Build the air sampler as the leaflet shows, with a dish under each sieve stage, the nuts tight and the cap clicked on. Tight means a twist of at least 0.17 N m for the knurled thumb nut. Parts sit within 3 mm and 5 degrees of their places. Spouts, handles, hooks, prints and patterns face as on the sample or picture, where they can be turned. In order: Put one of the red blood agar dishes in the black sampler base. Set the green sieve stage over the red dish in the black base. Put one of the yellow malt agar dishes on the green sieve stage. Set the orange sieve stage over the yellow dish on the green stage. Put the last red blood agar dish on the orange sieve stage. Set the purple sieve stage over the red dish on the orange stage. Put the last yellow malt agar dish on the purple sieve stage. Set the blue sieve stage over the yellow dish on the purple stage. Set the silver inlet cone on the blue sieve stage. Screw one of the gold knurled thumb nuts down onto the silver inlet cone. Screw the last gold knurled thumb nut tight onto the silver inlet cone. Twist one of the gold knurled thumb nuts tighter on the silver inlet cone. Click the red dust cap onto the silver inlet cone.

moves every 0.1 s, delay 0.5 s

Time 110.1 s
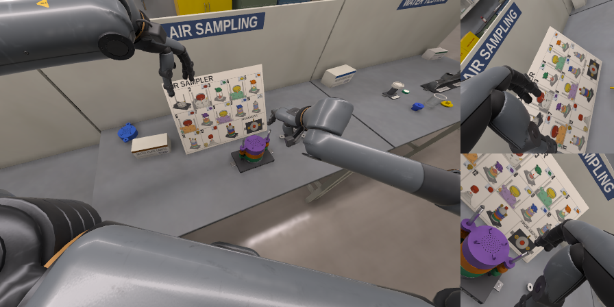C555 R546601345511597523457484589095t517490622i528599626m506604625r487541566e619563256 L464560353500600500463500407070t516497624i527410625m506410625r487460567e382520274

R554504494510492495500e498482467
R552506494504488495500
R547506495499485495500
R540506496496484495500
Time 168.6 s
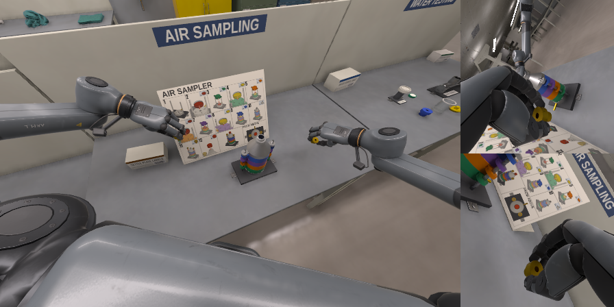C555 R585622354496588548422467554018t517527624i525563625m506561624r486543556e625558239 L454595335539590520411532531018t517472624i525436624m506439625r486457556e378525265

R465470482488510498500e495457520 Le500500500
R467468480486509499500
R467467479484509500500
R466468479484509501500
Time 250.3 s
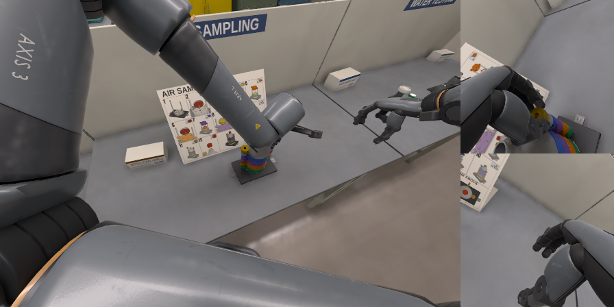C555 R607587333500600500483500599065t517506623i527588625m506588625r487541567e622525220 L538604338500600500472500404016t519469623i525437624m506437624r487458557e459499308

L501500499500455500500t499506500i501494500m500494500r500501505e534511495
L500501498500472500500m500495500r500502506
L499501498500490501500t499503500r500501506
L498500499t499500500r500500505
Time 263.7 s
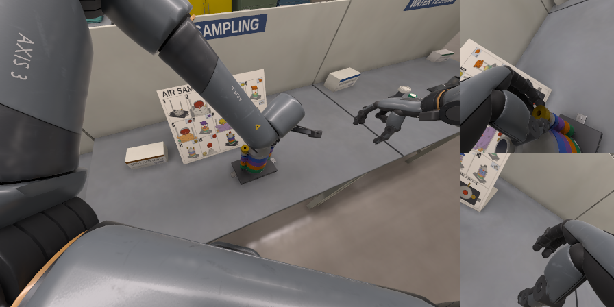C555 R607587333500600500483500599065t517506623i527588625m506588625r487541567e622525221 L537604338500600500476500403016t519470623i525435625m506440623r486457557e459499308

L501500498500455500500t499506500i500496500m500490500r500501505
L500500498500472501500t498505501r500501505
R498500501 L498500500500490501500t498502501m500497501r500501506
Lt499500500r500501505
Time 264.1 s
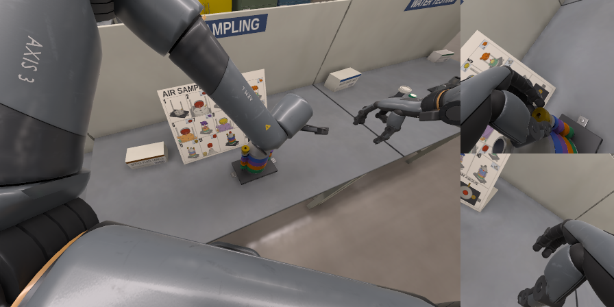C555 R607587333500600500483500599065t517506623i527588625m506588625r487541567e623525220 L538604338501600500496500400022t519473623i525433625m506437624r486457557e463499307

Lr500501504
L500500499
Lr500500501
Lt500496500i499506500m500505500
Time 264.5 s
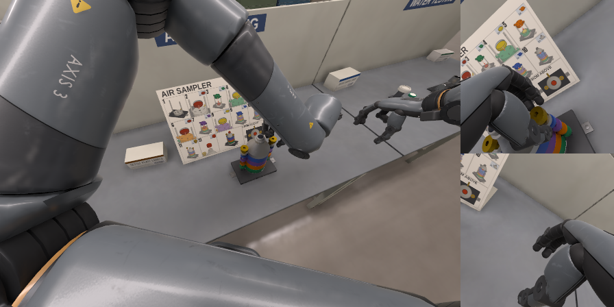C555 R607587333500600500483500599065t517506623i527588625m506588625r487541567e622525220 L538604338500600500545500411036t518479623i526428625m506427624r487459562e474503306

hold
Lt500496500i499506500m500505500
Lt500496500i499506500m500505500
Li499506500m500505500
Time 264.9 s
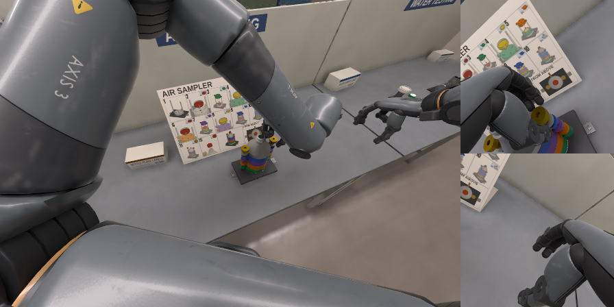C555 R607587333500600500483500599065t517506623i527588625m506588625r487541567e622525220 L538604338500600500545500411035t517479623i526428625m506428625r487460566e475503306

Lt500497501i500501500m500505500
Lt500496500i500500499m500500499
Lt500494498i499507498m500504498
Lt502480493i499515495m500511495r500500498
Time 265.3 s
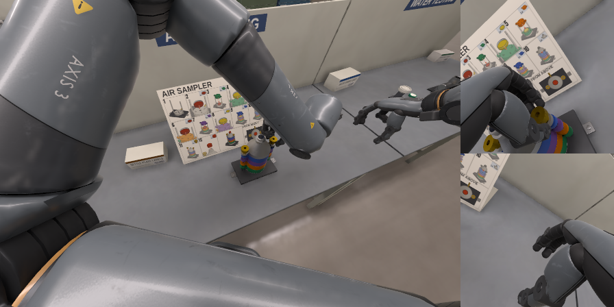C555 R607587333500600500483500599065t517506623i527588625m506588625r487541567e622525220 L538604338500600500545500411025t517475623i525434625m506433625r487460566e475503306

Lt503468486i498522492m500518492r500500497
L500499500500505500500t504465484i498523491m500519491e498496498
L500499499500515500500t504465484r500500497e491492499
L500499499500523500500r500500497
L500499500500525500500
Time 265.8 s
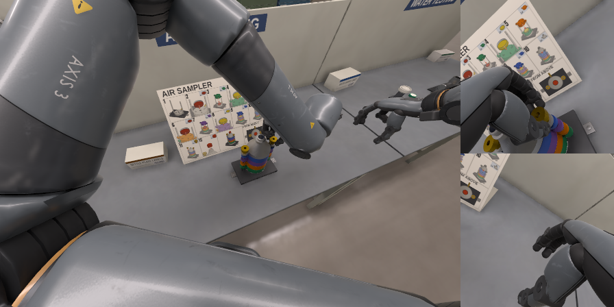C555 R607587333500600500483500599065t517506623i527588625m506588625r487541567e622525220 L538604338500600500545500411020t517471623i525436625m506435625r487460566e475503306

L500499500500526500500t501465484i498523491m500517492r500500497
L501499500500526500500e480494502
L500499499500522500500t497465483r500499497
L499499499500515500500i498520492
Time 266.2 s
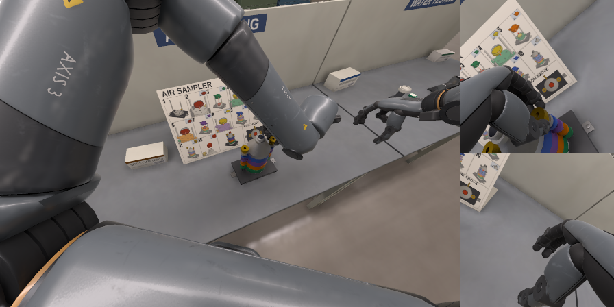C555 R607587333500600500483500599065t517506623i527588625m506588625r487541567e622525220 L538604338500600500532500405016t519470623i525437625m506438624r487460563e473502305

L500500500500510500500
L501500500500508500500t498465484i498522491m500516492r500499498
L501500500500509500500
L501500500499509500500
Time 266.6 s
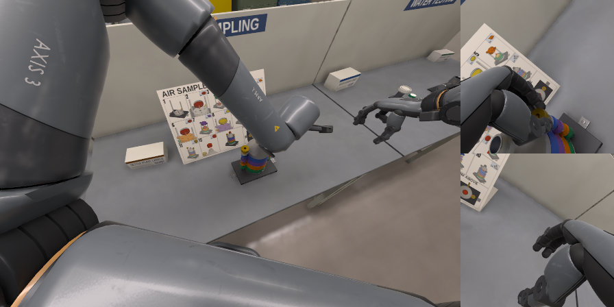C555 R607587333500600500483500599065t517506623i527588625m506588625r487541567e622525220 L538604338500600500495500400015t523470623i525439625m506439624r487460559e465500307

L502500500499507500500
L502500500500504500500
Lt497465483m500514493r500499500
hold
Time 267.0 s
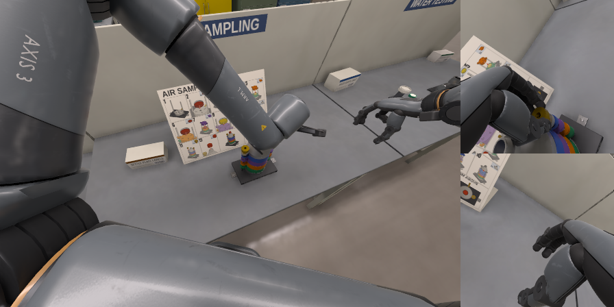C555 R607587333500600500483500599065t517506623i527588625m506588625r487541567e622525220 L538604338500600501480501402015t521470623i525438625m506439624r487458557e461499308

hold
R501500500 L501500500500500500500
hold
Lt496465483
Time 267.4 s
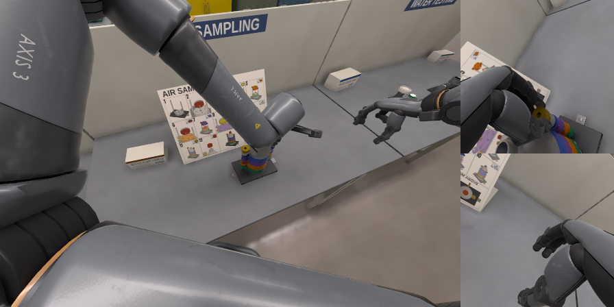C555 R607587333500600500483500599065t517506623i527588625m506588625r487541567e623525220 L538604338500600500473500404015t521470623i525437625m506440624r486458556e459499308

hold
Lt497478492i499514495m500508496
L502500500t500496499i500502499m500502499
L503500500500500500500t501501500i500499500m500499500
L503500500499499500500t500501500i500499500m500499500
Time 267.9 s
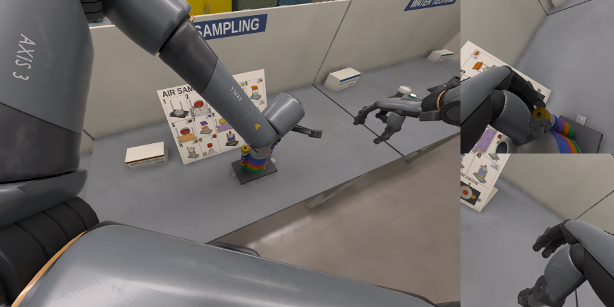C555 R607587333500600500483500599065t517506623i527588625m506588625r487541567e622525220 L538604338500600500474500403015t520470623i525437625m506440624r486457556e459499308

L502500499499491500500t500501500i500498500m500499500
L501500499500473500500t500501500i500497500m500499500
L501500499500459500500t499506500i501492500m500493500r500501503e534504493
L501500499500453500500t498508500i501492500m500490500r500502506
L500500498500459500500t497505500i501495500r500503507
L499501498500477501500t498501500m500497500r500502506
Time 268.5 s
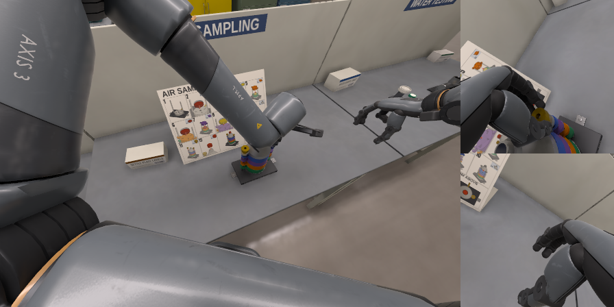C555 R607587333500600500483500599065t517506623i527588625m506588625r487541567e622525220 L538604338500600500476500403021t520474623i525436625m506437624r486457556e459500308

R498500501 L498500500r500501504
L498500500500499500500t499499500r500500503
Lt499499500
hold
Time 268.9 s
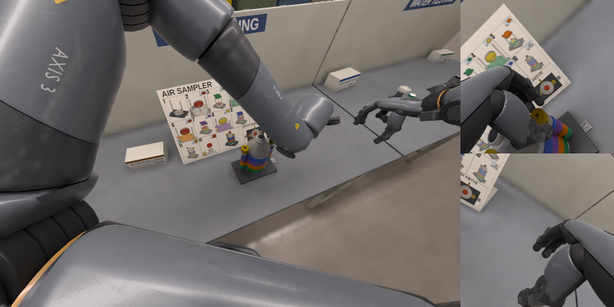C555 R607587333500600500483500599065t517506623i527588625m506588625r487541567e622525220 L538604338501600500534500406034t519479623i526428625m506429624r487459560e470502307

R501500499
hold
R500500500 L499500501
hold
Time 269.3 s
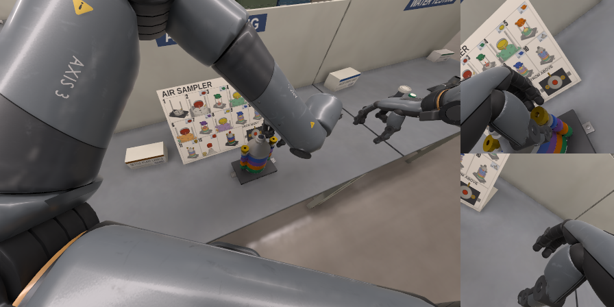C555 R607587333500600500483500599065t517506623i527588625m506588625r487541567e622525220 L538604338500600500545500411035t517479623i526428625m506428624r487460566e475504306

L499499501
hold
hold
Lt500499500i500504499m500501500
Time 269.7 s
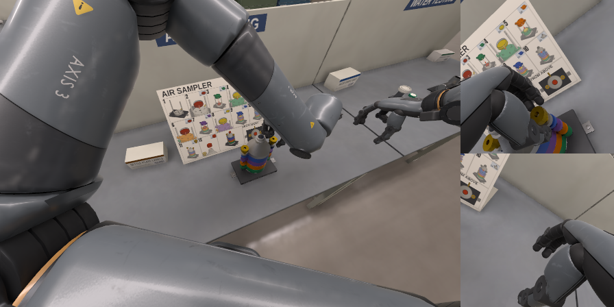C555 R607587332500600500483500599065t517506623i527588625m506588625r487541567e622525220 L538604338500600500545500411035t517479623i526428625m506428624r487460566e474504306

Lt500496500i499507499m500505500
hold
Lt500496500i500505500m500505500
Lt500496500i500504500m500505500
Li500504500m500505500
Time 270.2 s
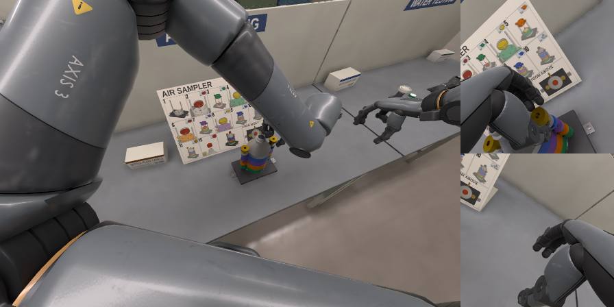C555 R607587333500600500483500599065t517506623i527588625m506588625r487541567e622525220 L538604338500600500545500411035t517479623i526428625m506428624r487460566e474504306

Lt500496500i500499500m500505500
Lt500497499i500502499m500501499
Lt502482494i499509497m500508496r500500498
Lt503469488i499516495m500514493r500500497
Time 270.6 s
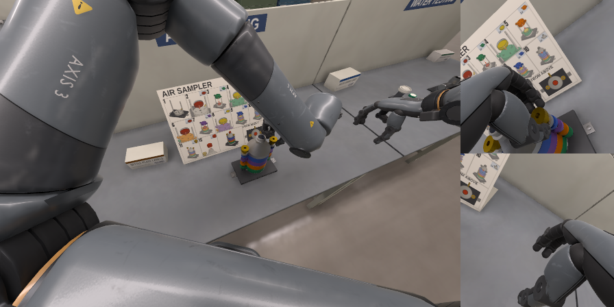C555 R607587333500600500483500599065t517506623i527588625m506588625r487541567e622525220 L538604338500600500545500411025t517475623i525435624m506433624r487460566e474504306

L500500500500501500500t503469487i499516494m500515493
L499500500500508500500t503469487i499517494m500516493r500500497
L499500500500518500500t504466485i499518493m500518492r500500497e489492499
L499499500500524500500t504465484i498519493
L499499500500525500500t502465484r500500497
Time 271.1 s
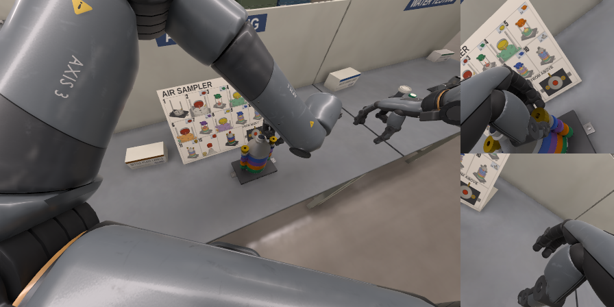C555 R607587333500600500483500599065t517506623i527588625m506588625r487541567e622525220 L538604338500600500545500411019t517472623i525436624m506436624r487460566e474504306

L500500500500525500500
L500500501500525500500
L499500500500520500500t497465484r500499498e485496502
L499500500500514500500
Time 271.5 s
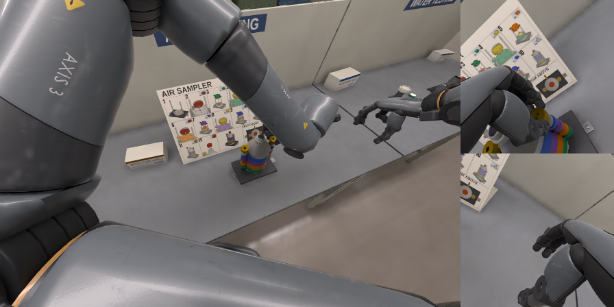C555 R607587333500600500483500599065t517506623i527588625m506588625r487541567e622525220 L538604338500600500533500406016t519470623i525437624m506438624r487460562e472502306

R500500500 L500500501500510500500
L501500501500509500500t498465484m500515493r500499499
L501500501500509500500
L501500501500508500500
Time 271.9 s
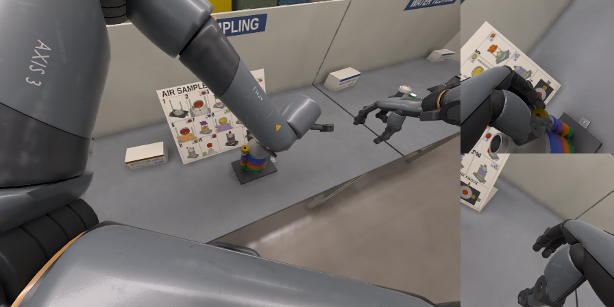C555 R607587333500600500483500599065t517506623i527588625m506588625r487541567e622525220 L538604338500600500497500400015t523470623i525439624m506439624r487460559e464500308

L502500501500506500500
hold
Lt496465483m500513493r500499499
hold
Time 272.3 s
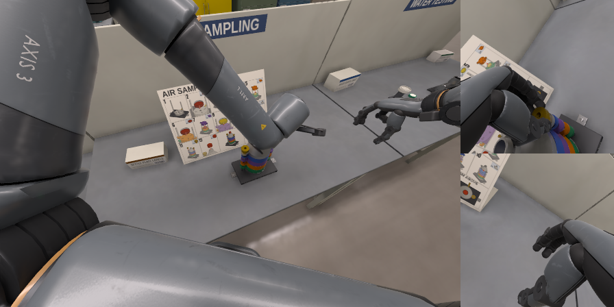C555 R607587333500600500483500599065t517506623i527588625m506588625r487541567e622525220 L538604338500600500480500402015t520470623i525437624m506440623r487459558e461500308

L501500500500500500500
hold
hold
hold
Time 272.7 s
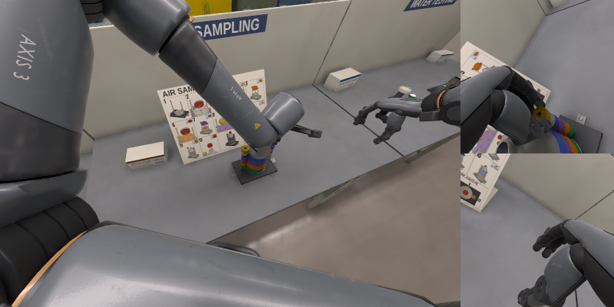C555 R607587333500600500483500599065t517506623i527588625m506588625r487541567e623525220 L538604338500600500473500404015t520470623i525437625m506440623r487458557e459500309

L500500500500500500500
hold
Lt496466484i498521492m500513494
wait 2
L502500501t497480493i499512496m500508497
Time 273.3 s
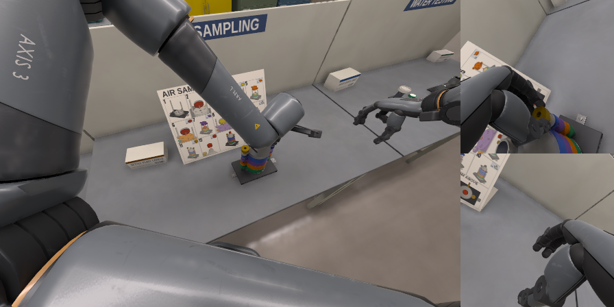C555 R607587333500600500483500599065t517506623i527588625m506588625r487541567e622525220 L537604338500600500474500404015t519470623i525436625m506440623r486457556e459500309

Lt500498500i500501500m500501500
L502500501500500500500t501500500i500499500m500499500
L502500501500496499500t501501500i500498500m500498500
L503500501499480499500t500501500i500498500m500497500
L502500500499463500500t500501499i500497500m500498499e531503494
L501500499500454500500t499505499i501493500m500491500r500501503
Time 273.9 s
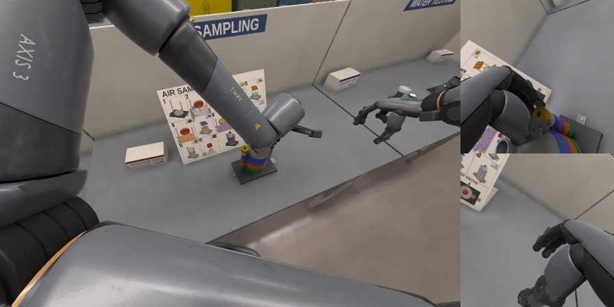C555 R607587333500600500483500599065t517506623i527588625m506588625r487541567e622525220 L537604338500600500475500403016t518470623i525436625m506439624r486457556e459500309

L501500499500455500500t498505500i501494500r500502506
L500501499500472501500i500496500r500502507
L499501499500490501500t499501501r500502506
Lr500501505
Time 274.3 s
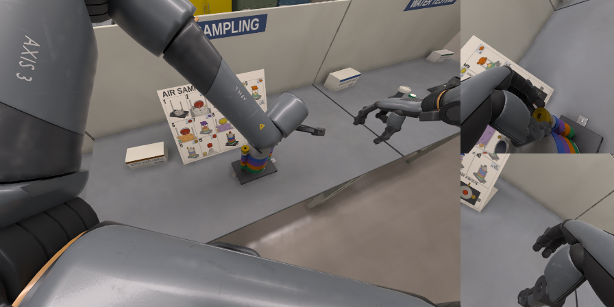C555 R607587333500600500483500599065t517506623i527588625m506588625r487541567e623525220 L538604338501600500488500401022t519474624i525434625m506437624r486457556e462500308

Lr500500503
hold
L500500500
Lt500494500i499506500m500504501
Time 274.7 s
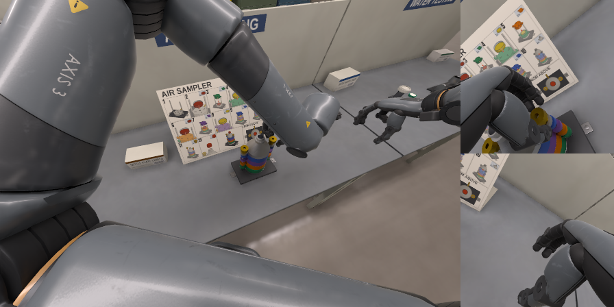C555 R607587333500600500483500599065t517506623i527588625m506588625r487541567e622525220 L538604338500600500544500410034t517479623i526428625m506429624r487459561e473504307

hold
Lt500494500i499506500m500505500
Lt500495500i499506500m500506500
Lt500498500i499506500m500506500
